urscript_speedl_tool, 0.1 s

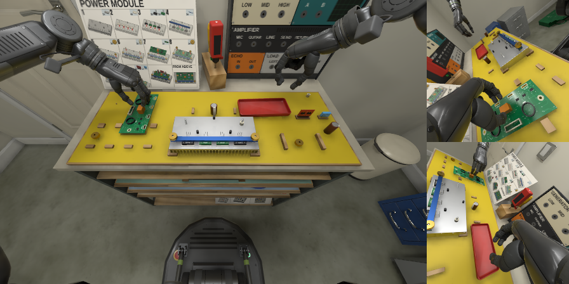R 221 262 378, -1 100 -2, -79 0 62, 23, tips 15 28 124, 24 66 125, 7 66 125, -10 40 66, -21 39 59. L -270 347 389, 0 100 -4, -100 0 1, 29, tips 15 -25 124, 23 -69 125, 6 -69 125, -10 -40 66, -22 -39 60. Base. Head 0 45. Camera 411, 0 84 54, 100 0 0

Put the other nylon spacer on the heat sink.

speedl(in_tool([-0.220, -0.052, -0.003, -0.02, -0.02, 1.03]), a=5) # right
rq_move(192) # right
set_thumb([0.000, 0.000, 0.000]) # right
set_index([0.000, 0.000, 0.000]) # right
set_middle([0.000, 0.000, 0.000]) # right
set_ring([0.000, 0.000, 0.000]) # right
set_little([0.000, 0.000, 0.000]) # right
speedl(in_tool([0.000, 0.000, 0.000, 0.00, 0.00, 0.00]), a=5) # left
rq_move(177) # left
set_thumb([0.000, 0.000, 0.000]) # left
set_index([0.000, 0.000, 0.000]) # left
set_middle([0.000, 0.000, 0.000]) # left
set_ring([0.000, 0.000, 0.000]) # left
set_little([0.000, 0.000, 0.000]) # left
set_base([0.000, 0.000, 0.00])
set_head([0.00, 0.00])
